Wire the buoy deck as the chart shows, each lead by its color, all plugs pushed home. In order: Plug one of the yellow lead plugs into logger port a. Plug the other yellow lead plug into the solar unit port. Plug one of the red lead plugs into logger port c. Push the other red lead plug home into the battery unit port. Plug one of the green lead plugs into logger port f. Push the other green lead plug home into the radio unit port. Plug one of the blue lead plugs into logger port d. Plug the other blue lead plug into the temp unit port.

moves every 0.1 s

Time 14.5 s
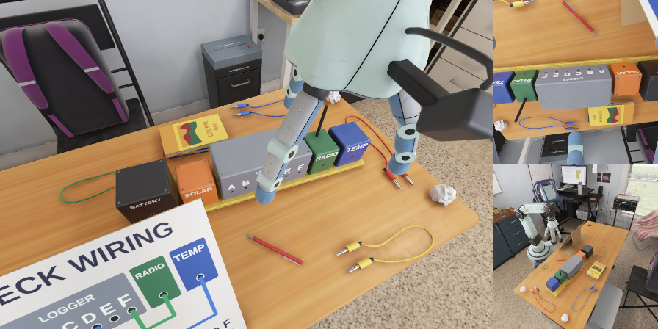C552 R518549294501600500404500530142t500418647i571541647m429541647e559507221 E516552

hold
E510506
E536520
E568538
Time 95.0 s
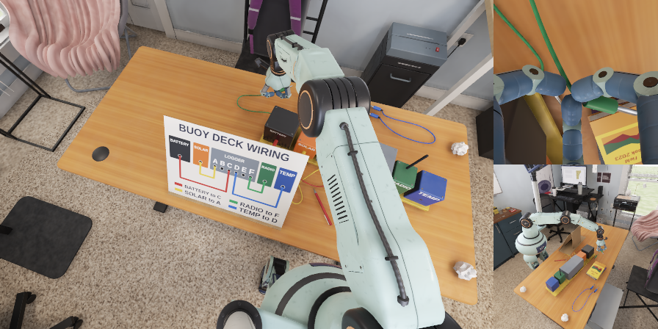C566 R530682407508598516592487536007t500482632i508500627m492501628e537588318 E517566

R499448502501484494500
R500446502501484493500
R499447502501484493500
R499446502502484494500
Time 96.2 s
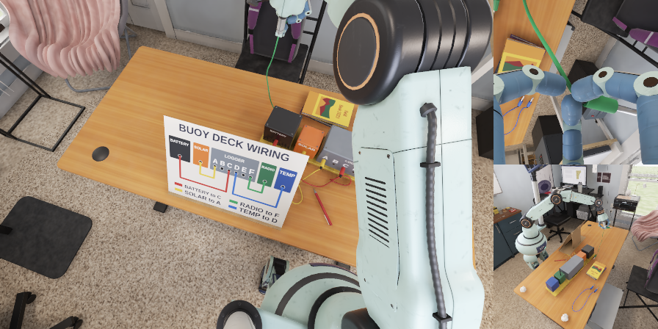C566 R529611411512591540536458583007t500482633i508500627m492501628e537544302 E517566

R500446502505483496500
R500447502506483497500
R500448502506483497500
R500448502506483498500
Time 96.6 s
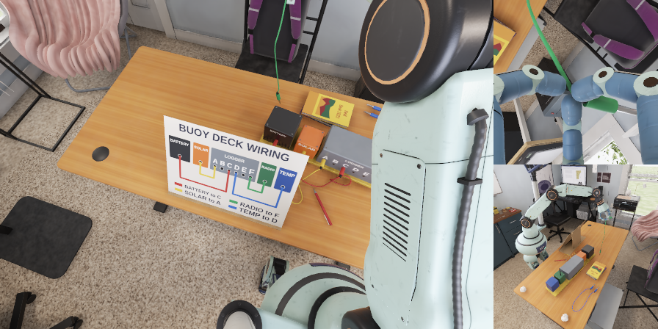C566 R529588412505586550512450586007t500482633i508500627m492501628e540535295 E517566

R500452502506483498500
R501459502506484498500
R500469502505487499500
R500481501503493500500
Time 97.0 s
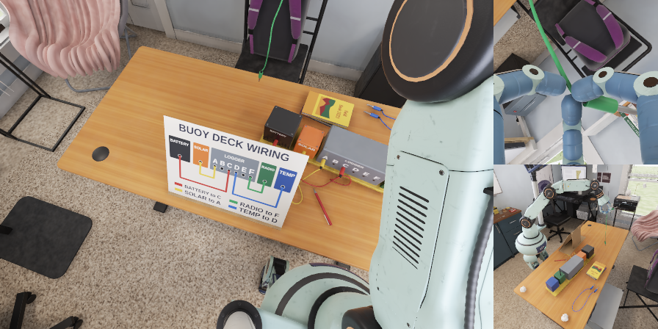C566 R529572413495582557493443582007t500482633i508500627m492501628e542531292 E517566

hold
hold
hold
hold
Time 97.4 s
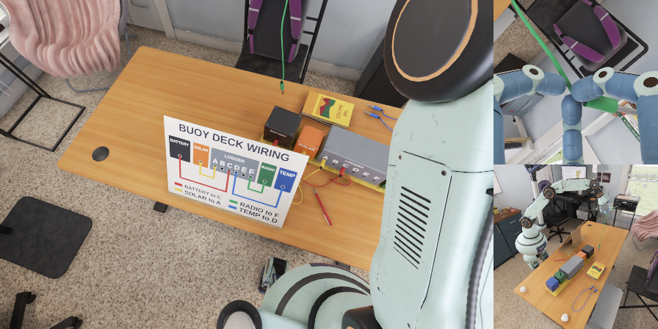C566 R529571413495582557493443582007t500482633i508500627m492501628e543531292 E517566

hold
hold
hold
hold
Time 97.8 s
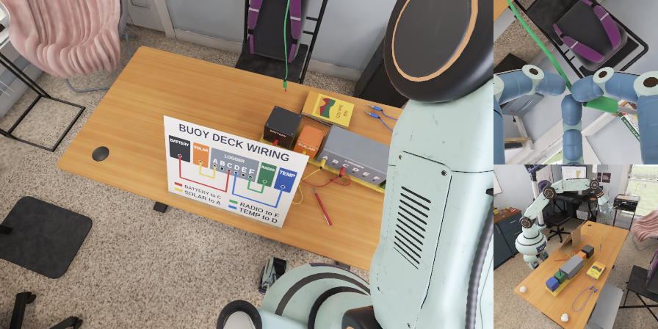C566 R529571413495582557493443582007t500482633i508500627m492501628e543531292 E517566

hold
hold
hold
hold
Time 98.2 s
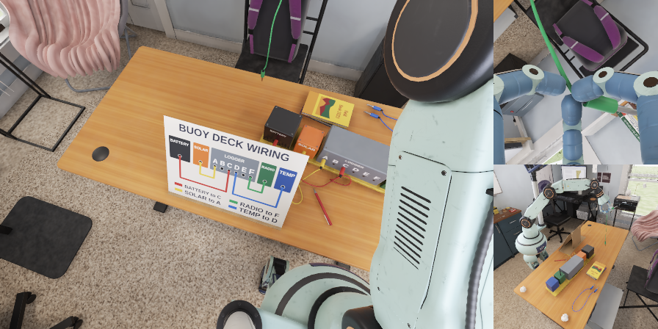C566 R529571413495582557493443582007t500482633i508500627m492501628e543531292 E517566

hold
hold
hold
hold
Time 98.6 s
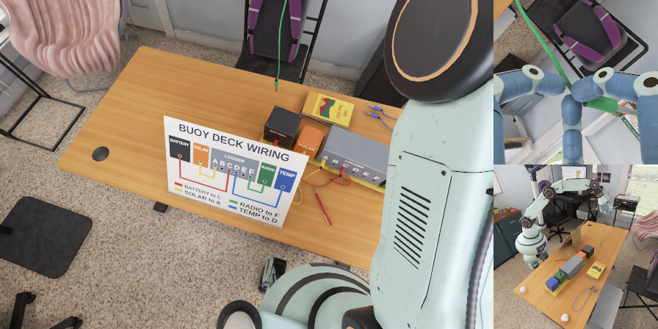C566 R529571413495582557493443582007t500482633i508500627m492501628e543531292 E517566

hold
hold
hold
hold
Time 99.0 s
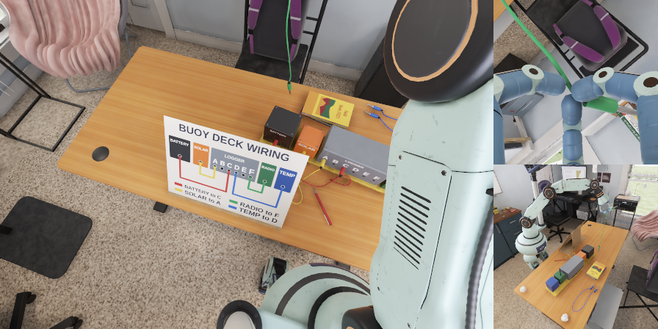C566 R529571413495582557493443582007t500482633i508500627m492501628e543531292 E517566

hold
hold
hold
hold
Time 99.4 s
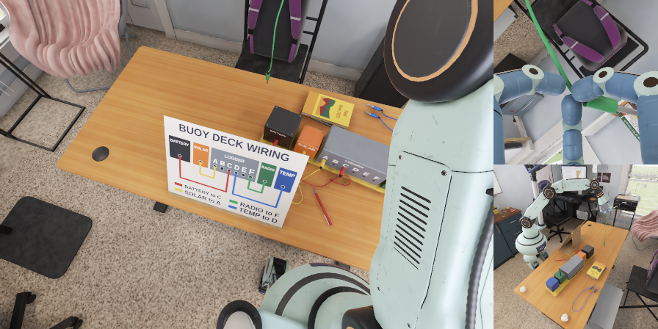C566 R529571413495582557493443582007t500482633i508500627m492501628e543531292 E517566

hold
hold
R500500500500499500500
hold
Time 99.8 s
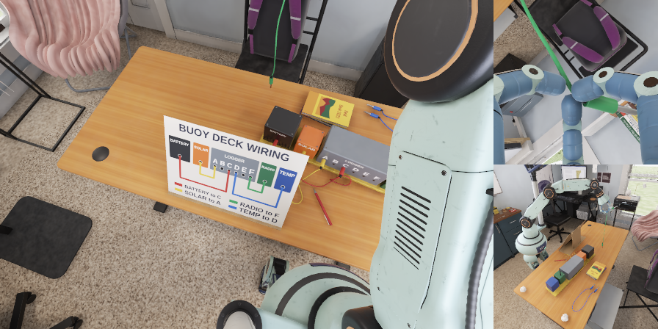C566 R529571413495582557492443582007t500482633i508500627m492501627e543531292 E517566

hold
hold
hold
hold
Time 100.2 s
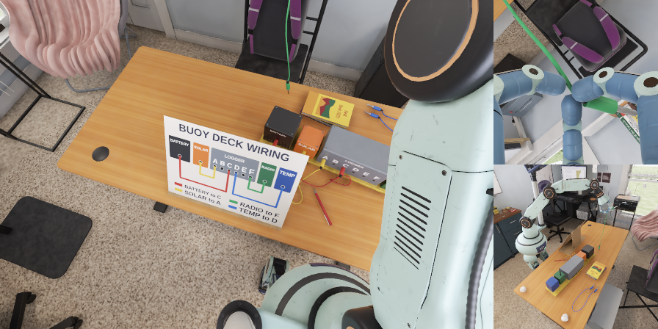C566 R529571413494582557492443582007t500482633i508501627m492501627e543531292 E517566

hold
hold
hold
hold
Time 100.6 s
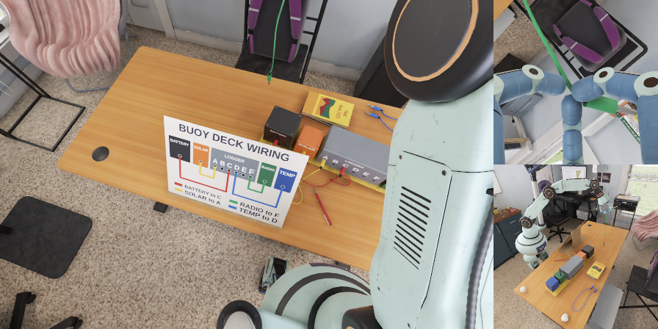C566 R529571413494582557492443582008t500482633i508501627m492501627e543531292 E517566

hold
hold
hold
hold
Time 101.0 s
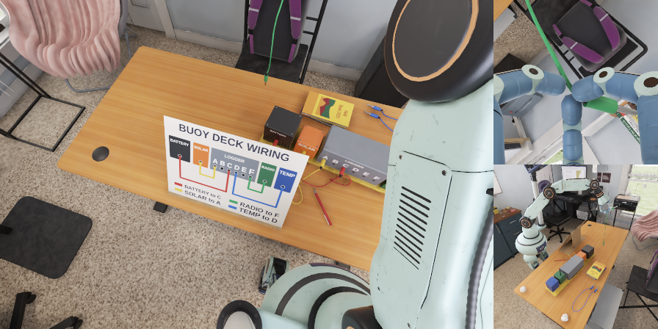C566 R529571413494582557492443582008t500482633i508501627m492501627e543531292 E517566

R510499489498504500500
R521498478496507500500
R528496468495509500500
R532496464494509500500
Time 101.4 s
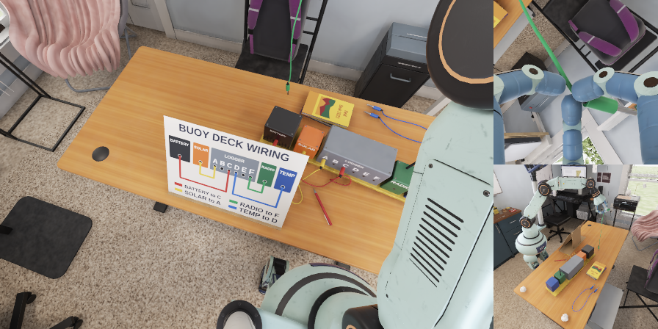C566 R538571403500585553501447585008t500481633i508501627m492501627e546524285 E517566

R535496461494509500500
R536497460493510500500
R536497460493510500500
R536497460493510500500
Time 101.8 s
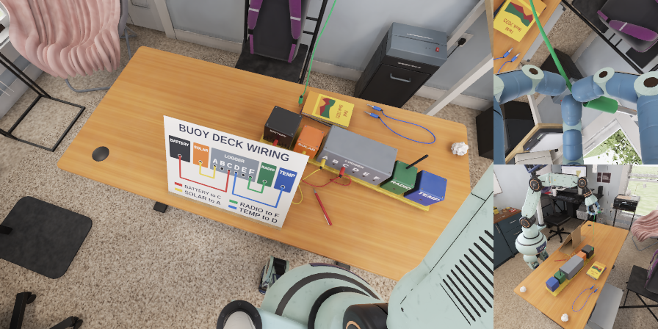C566 R554569385506589544514455588008t500481633i508501627m492501627e551515271 E517566

R537496459493510501500
R537496460493510501500
R537497460493510501500
R537498460493510501500
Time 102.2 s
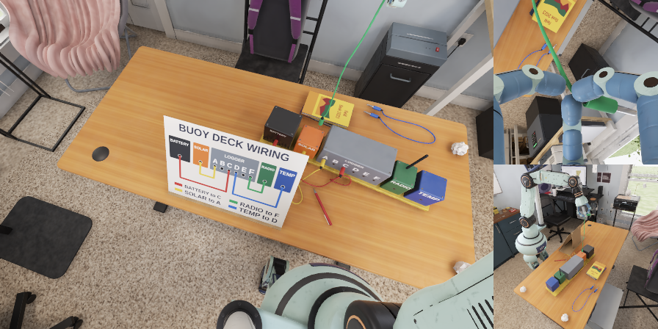C566 R570568367510593535528464589008t500481633i508501628m492501627e554509259 E517566

R537497460493510502500
R537497460494509502500
R537497460494509502500
R537497459494510502500
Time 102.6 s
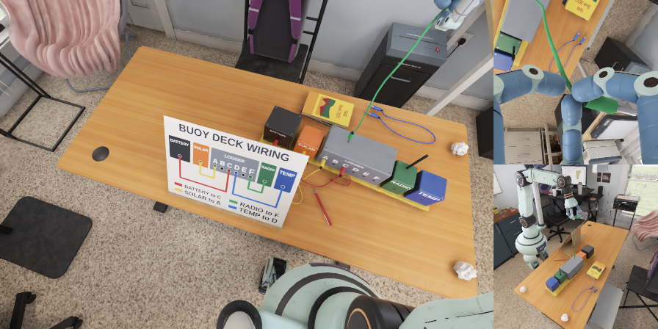C566 R586567348511596526542472586008t500482633i508501627m492501627e556506249 E517566

R537497460494510502500
R537497460494509502500
R537498460494509503500
R537498461494510503500
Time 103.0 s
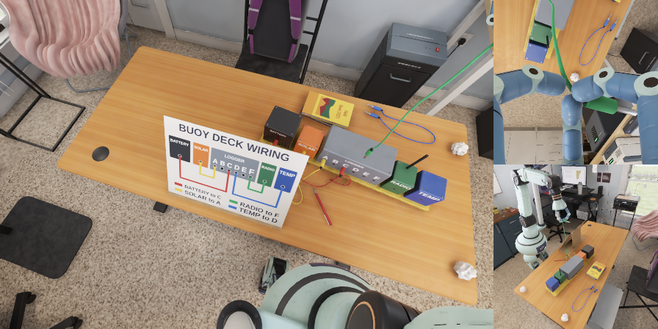C566 R602566330510598517555481582008t500482633i508501627m492501627e556504242 E517566

R538498460494510503500
R538498460494509503500
R538499460494509503500
R538499461495509503500
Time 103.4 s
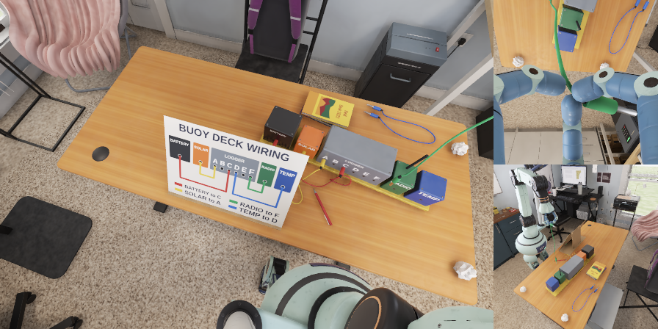C566 R618565312506599509566490574007t500482633i508501627m492501627e558504240 E517566

R538500460495509503500
R538502460495509503500
R538504460495509503500
R537509462496508503500
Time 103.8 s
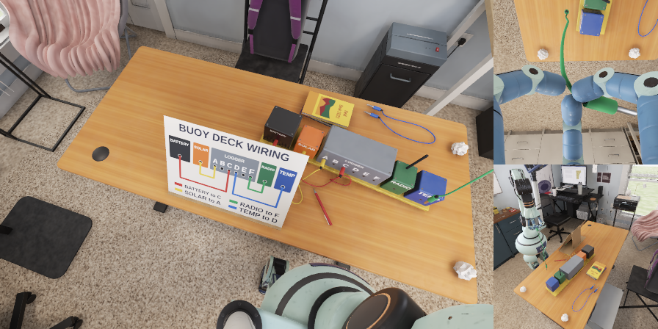C566 R633567294501600502576498565007t500482633i508501627m492501627e562505241 E517566

R533522466497507502500
R528535471498505500500
R522544477499505499500
R517549482500505499500
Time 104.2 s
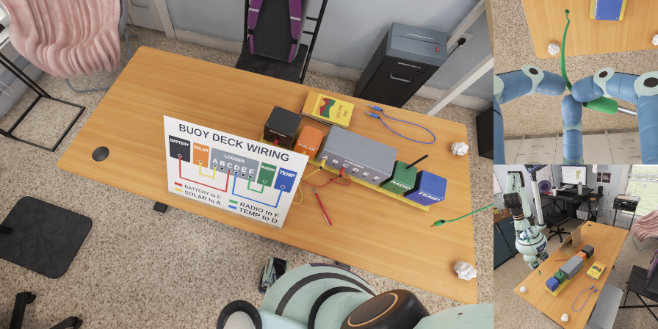C566 R644583282500600501581500558007t500482633i508501627m492501627e567506242 E517566

R514552486500506500500
R512552489499506500500
R507553493499505499500
R501555496500503499500
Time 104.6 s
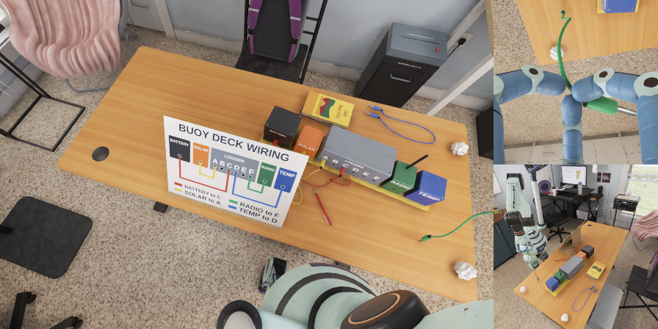C566 R648606278499600500586500552007t500482633i508501627m492501627e574508244 E517566

R492553502502498499500
R485550509504494500500
R479547514505492500500
R477546516506491500500
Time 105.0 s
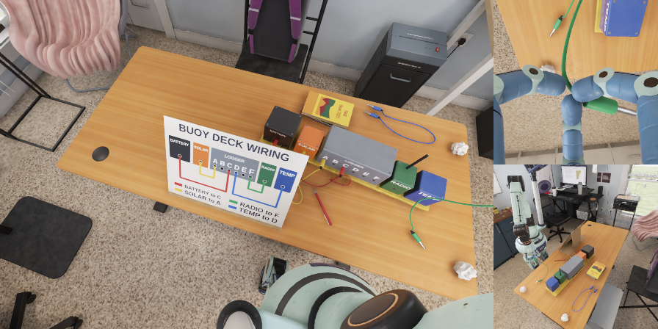C566 R641628282499600506581497559007t500482633i508501627m492501627e580510248 E517566

R475546517507491501500
R475544517507491501500
R474545518507490501500
R474544519507490501500
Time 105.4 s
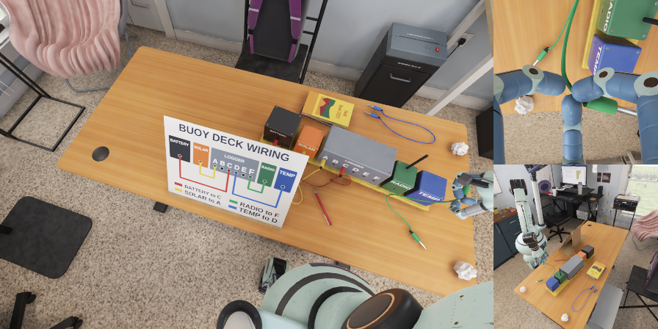C566 R629648290496599515572493570008t500482633i508501628m492501627e586515254 E517566

R473544519507490502500
R473544519507490503500
R475543519507490502500
R479538517506491502500
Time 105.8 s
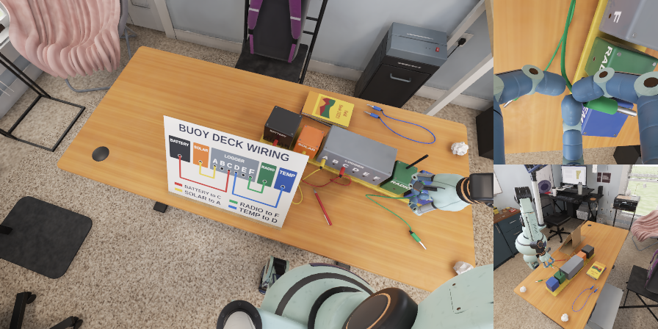C566 R618667298490597522561488578008t500482633i508501628m492501628e594524265 E517566

R487522510504494501500
R496507504
hold
hold
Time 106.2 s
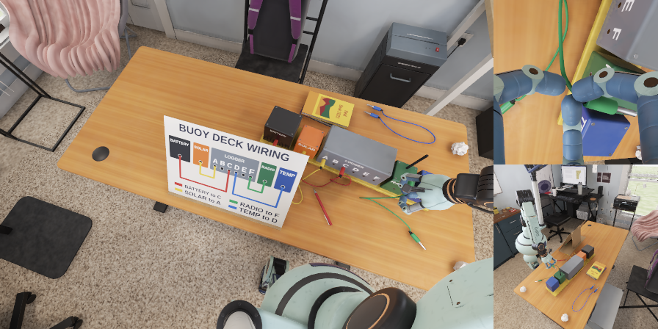C566 R616670299489596524558487580008t500482633i508501628m492501628e597528269 E517566

R495512505502498501500
R490522508504496502500
R492517506
R498505502501498500500
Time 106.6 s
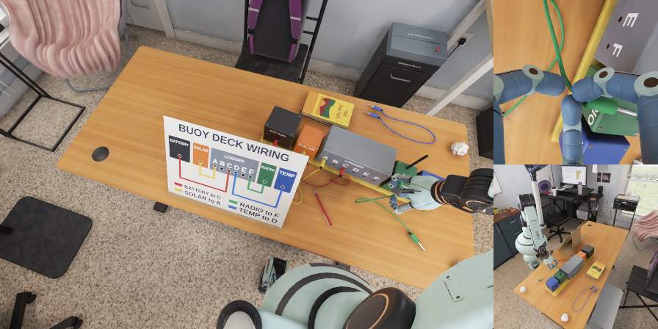C566 R613677302486595526555485582008t500482633i508501628m492501628e600533272 E517566

hold
R500499500
hold
hold
R490508493501502501500
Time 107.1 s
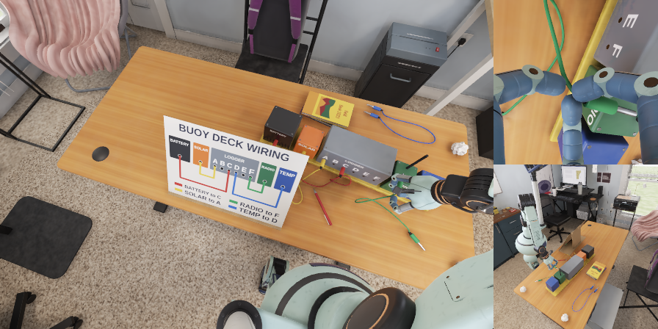C566 R613677302486595526554485583008t500482633i508501628m492501628e600533272 E517566

R481516487501503502500
R480522488500500502500
R482525492
R485524498499497501500
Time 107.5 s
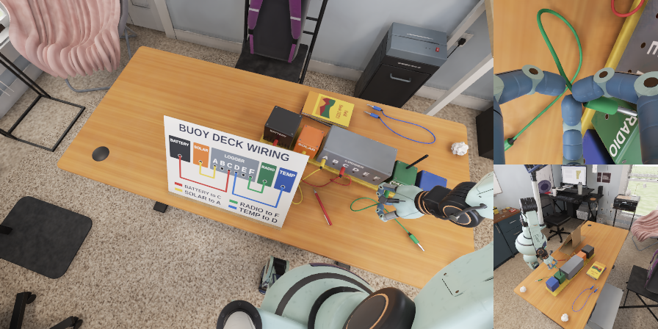C566 R605685297484595527556486582008t500482633i508501628m492501628e604539276 E517566

R488522502499497500500
R491517505499498499500
R493514506499498499500
R495511506
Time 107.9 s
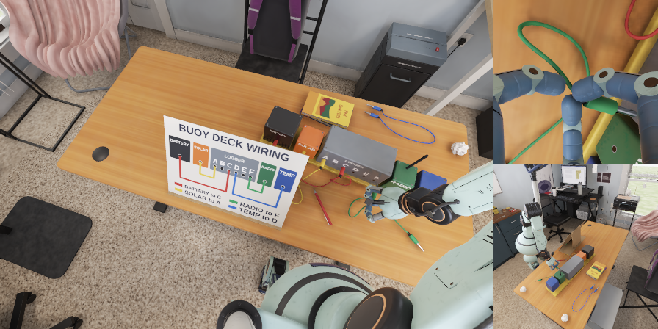C566 R600694299483595524553488584008t500481633i508501628m492501628e604547283 E517566

R496509506499500500500
R499506507
R502503507
R503501507
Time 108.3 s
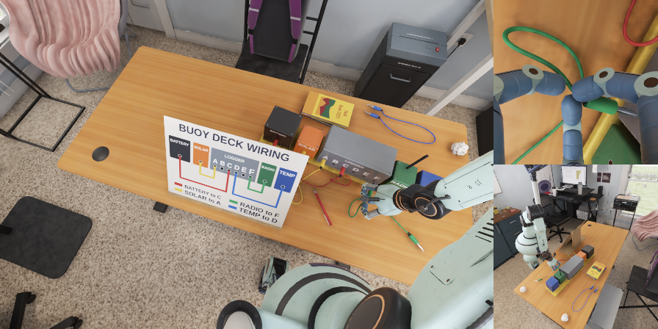C566 R600696301483596524553488584008t500481633i508501628m492501628e604549285 E517566

R503500507
R504500508
R504500508
R502500505
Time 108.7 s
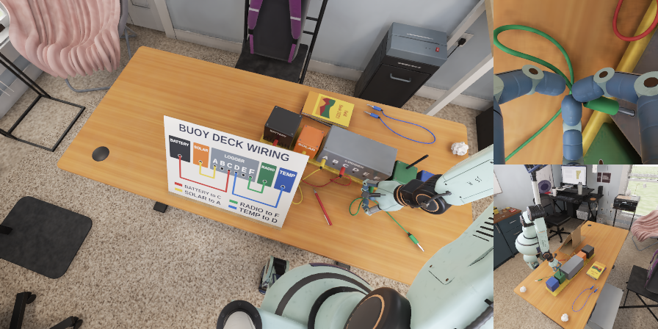C566 R601696304483596524553488584008t500481633i508501628m492501628e603550286 E517566

hold
hold
R502500505501496499500
R504499508502493499500
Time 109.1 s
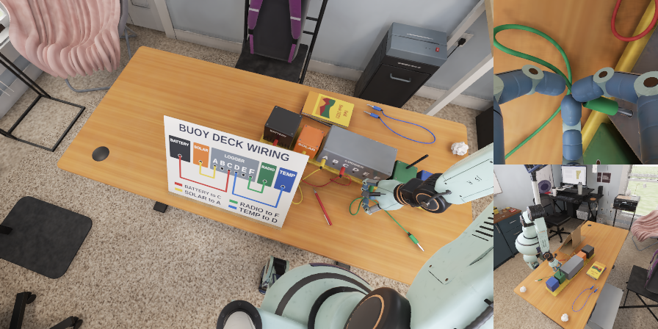C566 R601696305483596523550488586008t500481633i508500627m492500627e603550287 E517566

R505499511502493499500
R506499512502495499500
R505500511
R507500513
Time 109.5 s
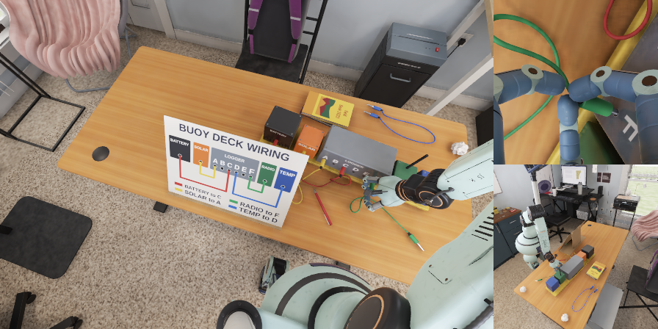C566 R603696309482595524544485589009t500481633i508497626m491497626e603550287 E517566

R507500514500499500500
R506501513
hold
hold
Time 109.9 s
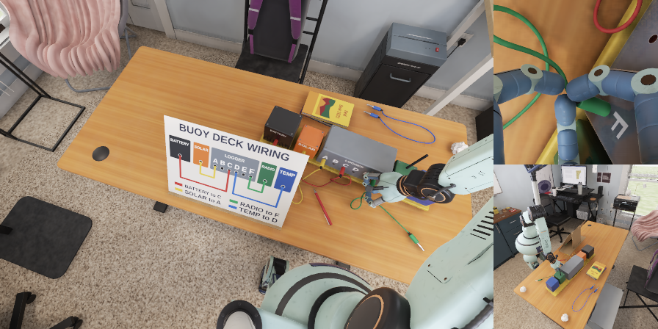C566 R605696312482595524543485589010t500481633i509496625m491495625e603551288 E517566

hold
R501500503
R500500499
R498501496
